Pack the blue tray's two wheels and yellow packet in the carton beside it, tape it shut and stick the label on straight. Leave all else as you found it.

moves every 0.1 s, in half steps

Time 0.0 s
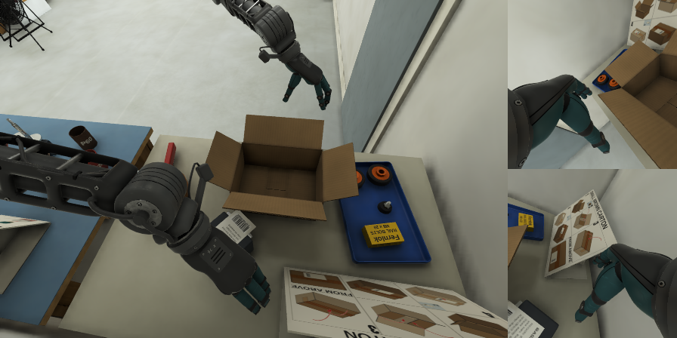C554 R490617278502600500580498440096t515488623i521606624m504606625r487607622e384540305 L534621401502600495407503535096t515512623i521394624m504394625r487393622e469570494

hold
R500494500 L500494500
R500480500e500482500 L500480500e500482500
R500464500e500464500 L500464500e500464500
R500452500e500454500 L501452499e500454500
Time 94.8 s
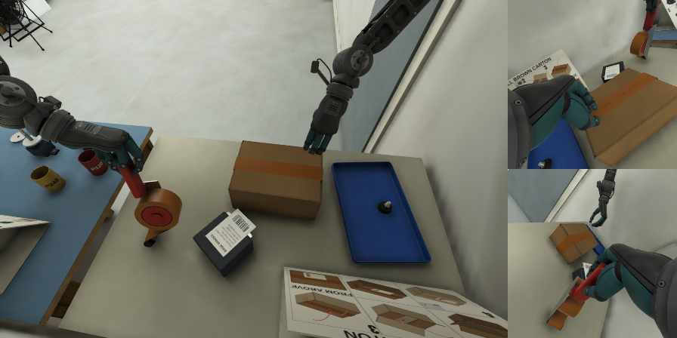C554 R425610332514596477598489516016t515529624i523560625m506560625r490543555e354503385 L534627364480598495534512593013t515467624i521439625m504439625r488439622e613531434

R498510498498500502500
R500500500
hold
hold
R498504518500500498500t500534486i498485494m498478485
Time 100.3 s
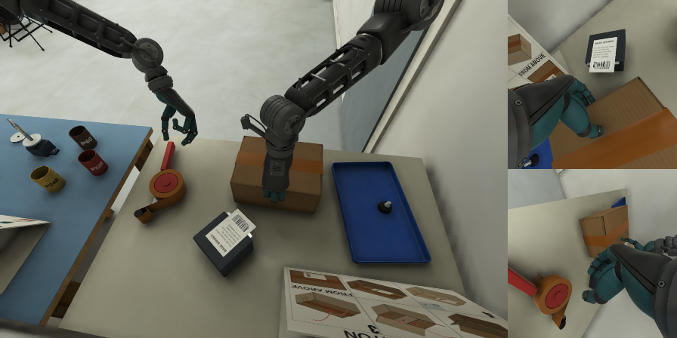C554 R440626370469571437594534493036t515521625i524572625m506572625r490541566e363522395 L508641344506591541512458590051t515486625i521420625m504419625r488420622e578555396

R557480455476506520500 L506498528
R557488453482502522500 L502482514
R559492453488498524500 L502460500500500500500i500502500m500503499
R561496451492496526500 L508442504494502504500
R561498453494494528500 L522438522488504506500i500501500m500501500
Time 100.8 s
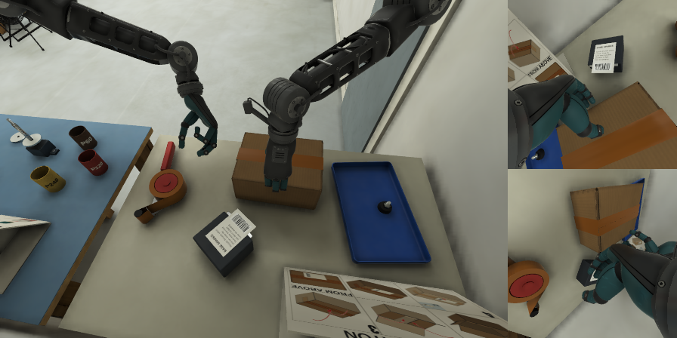C554 R455623358456554428584553488036t515521625i524572625m506572625r490541566e376538397 L509632348504592539513461591049t515486625i521421625m504422625r488420622e583553399

R565498457496492530500 L541456543482508510500i500499500m500499500
R565494457496492530500 L551474551474510514500i500499500
R568490463496492532500 L557488559472510516500m500499500e591450569
R566486467498494536500 L557492559472510516500e583442567
R564488461506494534500 L557494555472510516500e571438567
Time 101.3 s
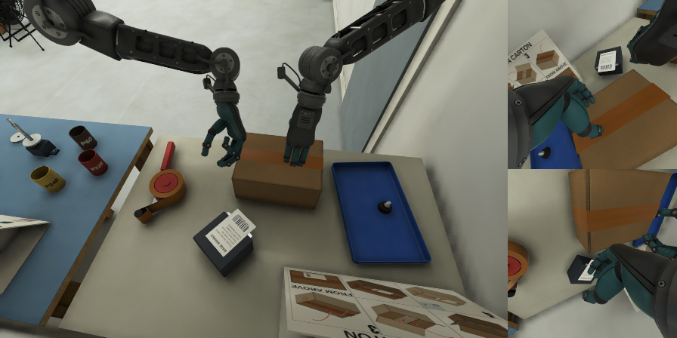C554 R472620347447537424565575491036t515521625i524572625m506572625r490541566e397552394 L523627361495599516525486596050t515486625i521421625m504421625r488420622e605543415

R559494455514492530500 L557496557472510516500e561438569
R551506449524492524500 L553498555472510516500
R545516445530494520500 L549498551474510516500
R539524441534494516500 L541500539478508512500
R535530442536496514500 L530500530484506508500
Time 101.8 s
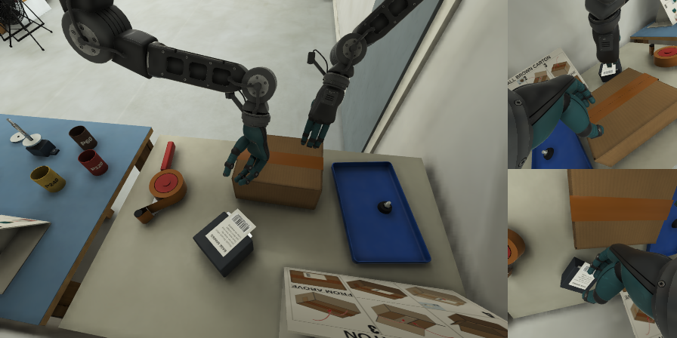C554 R484624334443545431549586516036t515521625i524572625m506572625r490541566e417558384 L535626373482598495533511594050t515486625i521421625m504421625r488420622e616528432

R529536442536496512500e563496437 L514500516492504504500
R527540444534496510500e561492437
R519540452528496508500
R516540466522498506500
R508536478514498502500
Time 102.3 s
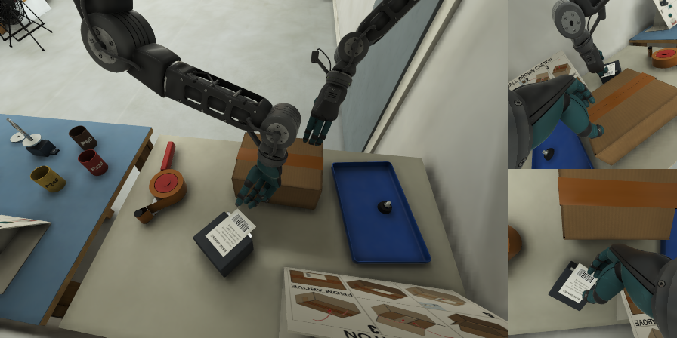C554 R490635322441556442541583539036t515521625i524572625m506572625r490541566e434557371 L536626375481598493534513593050t515486625i521421625m504421625r488420622e616526436

R502528484506500500500
R498518496502500500500
hold
hold
hold
R500508500502502500500t500504499i500496500m500496500 Lt500494500i500506500m500506500r500506500
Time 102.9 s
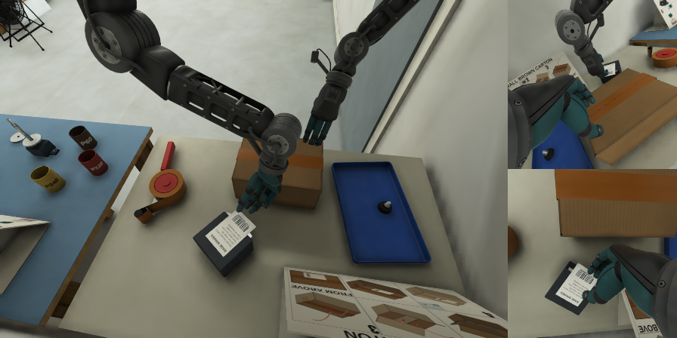C554 R490638321441557443541582540036t515521625i524572625m506572625r490541566e437556370 L536626374481598493534513593050t515486625i521421625m504421625r488420622e616526436

R500518500504502500500t501511498i499496500m500496499 Lt500488500i500512500m500512500r500512500
R502524502504504498500t500503500i500497500m500497500 Lt500488500i500512500m500512500r500512500
R502526502506506498500t501511497i499495499m500495498r500500499 Lt500489500i500512500m500512500r500513500
R500528502506506498500t499497501i500501501m500501501r500500501 Lt500491500i500505500m500505500r500506500
R500528500504504498500i500501501m500501501 Lt500496500i500505500m500505500r500505500
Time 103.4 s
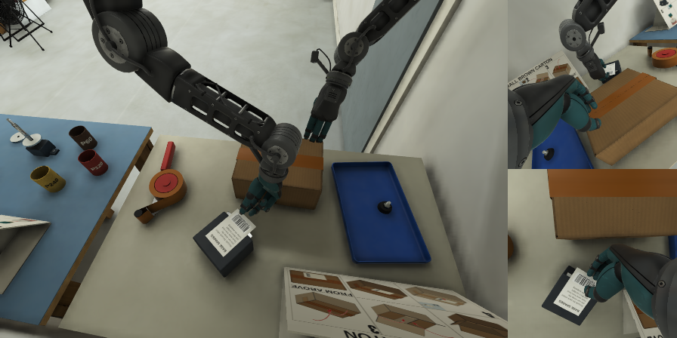C554 R490644321439560448543580542020t516531623i523566625m506566624r490541565e441556369 L536626374481598493534513593019t515470625i521437626m504437625r488436622e616526436

R498528500504502498500r500500501 Lt500500499i500501500m500501500
R496528498 Lt501493497i500507498m500504499
R492524494 Lt500499500i500501500m501500500
R490520490 Lt501491498i500505499m500502499
R490514488 Lt501484495i499508497m500504498
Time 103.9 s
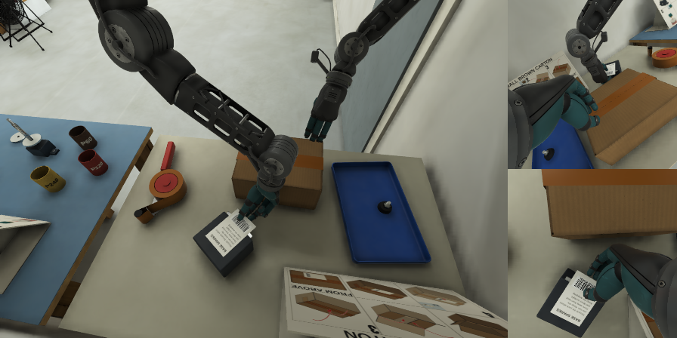C554 R489651321439561450544579543028t515525624i523568626m506568625r490541566e444555368 L536626374481598493534513593011t515466623i521441625m504439625r488438622e616526435

R492510490 Lt502478491i499513495m500507497
Lt499508503i500495502m500498502
Lm500496502
hold
hold
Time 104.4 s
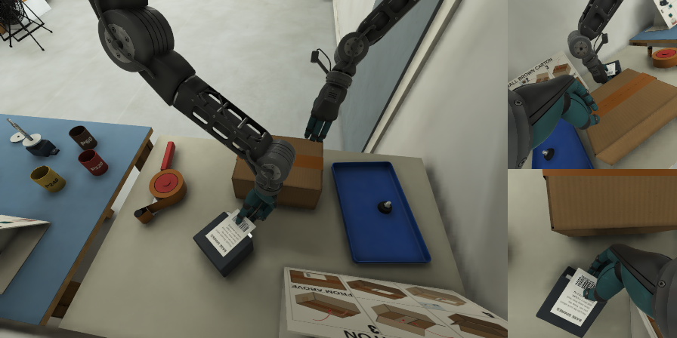C554 R488652319439562450544579543028t515525624i523568626m506568625r490541566e444555368 L536626374481598493534513593009t515465624i521441625m504440625r488438622e616526436

Rt500506500i500494500m500495500
hold
Rt500506500i500493500m500495500
Rt500505500i500493500m500495500
Rt500504500i500493500m500495500
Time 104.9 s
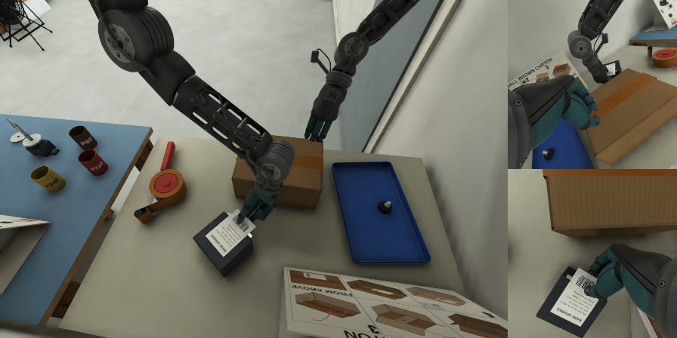C554 R488652319439562450544579543016t515532625i524561626m506563625r490541566e444555368 L536626374481598493534513593012t515467625i521440626m504439625r488438622e616526436

Rt500505500i500493500m500494500
Rt500505500i500493500m500494500
Rt500505500i500494499m500494500
Rm500494500
Rt500504498i499495498m500499499
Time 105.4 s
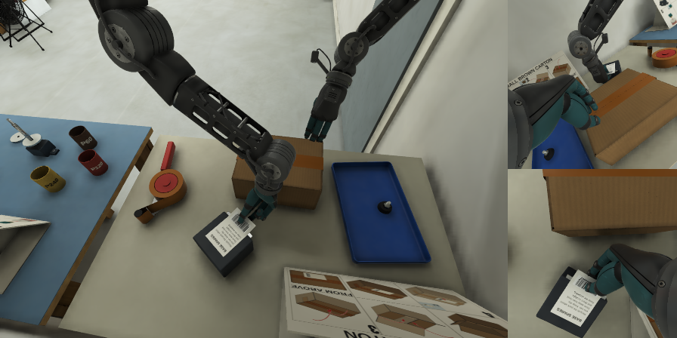C554 R488652319439562450544579543001t515537625i524552626m507553626r490541566e444555368 L536626374481598493534513593012t515467625i521440626m504439625r488438622e616526436

Rt501509497i499495498m500499498r500500498
Rt501513495i498494498m499498497r500500497
Ri498494498r500500497
R500498500r500500497
R502482502500502502500r500500497
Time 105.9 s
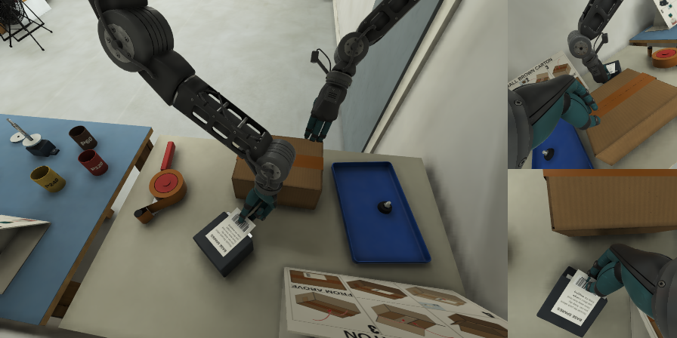C554 R488652319439561450544579543000t515538624i524551626m506551623r490541563e444555368 L536626374481598493534513593012t515467625i521440626m504439625r488438622e616526435

R506460506498500502500r500500497
R510434512494496504500r500500497
R510412514490492508500t501510497m500497499r500501497
R506400516488486510500r500501497
R506400520486478510500
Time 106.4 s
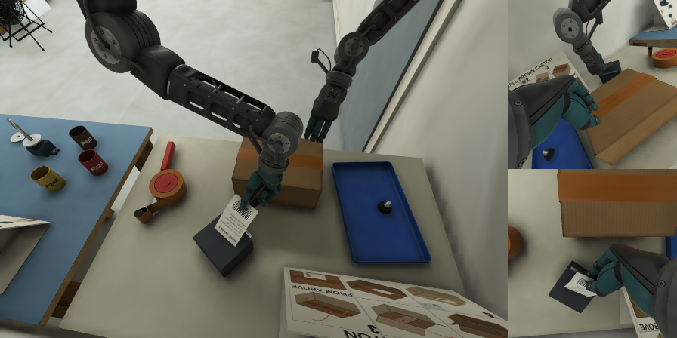C554 R489636321439556444539583540000t515540624i523550625m506552624r490541558e435556370 L536626374481598493534513593012t515467625i521440626m504439625r488438622e616526436

R504420528486472508500
R504444534490466506500m500496498r500501499
R502464538492462506500
R502474538494462504500
R502482538496462502500
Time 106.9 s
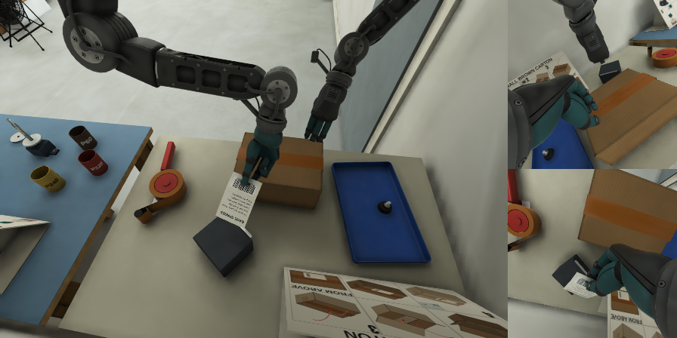C554 R491619329456547423523588541000t515540624i523550625m506552624r490543556e424557371 L536626374481598493534513593012t515467625i521440626m504439625r488438622e616526435

R502486538496462502500
R502492538498462500500
R502494538498462500500
R502494538498462500500
R502496538498462500500
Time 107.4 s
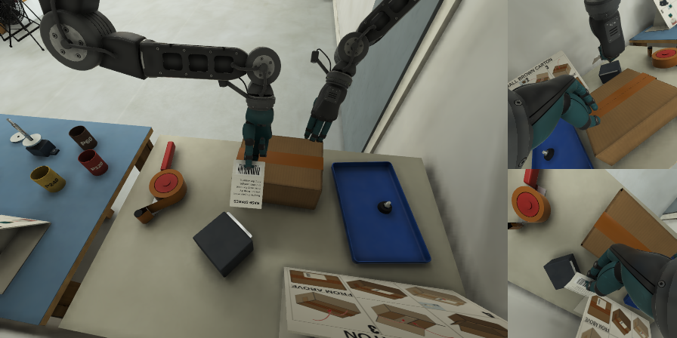C554 R493616340488545411506590544000t515540624i523550625m506552624r490543556e415555371 L536626374481598493534513593012t515467625i521440626m504439625r488438622e616526435

R502498536498462500500
R500498536498462500500
R502496536498462500500
R502498536500462500500
R502498534500462500500
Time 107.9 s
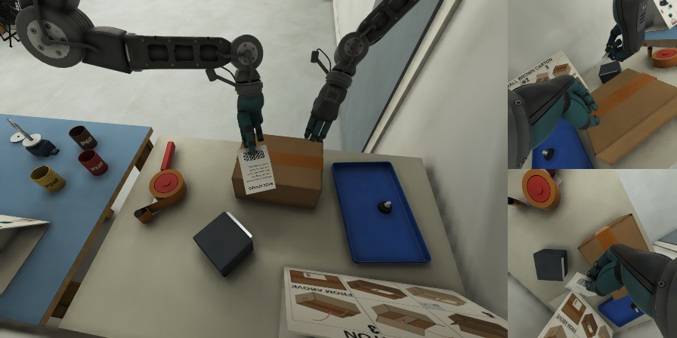C554 R495615349520543412490590542000t515540624i523550625m506552624r490543556e407552370 L536626374481598493534513593012t515467625i521440626m504439625r488438622e616526436

R502498534500462500500
R502498534500460500500
R502500534500460500500
R504500532498462498500
R504502532500462500500
